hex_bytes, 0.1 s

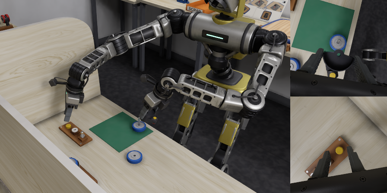R -311 763 1055, -31 95 -6, -21 -1 98, 38. L 25 723 1030, -35 89 29, 69 3 73, 68. Camera 835, 1 53 85, 100 -2 0

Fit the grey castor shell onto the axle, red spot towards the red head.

800800800800800800A748247F48147FA7897E77DA
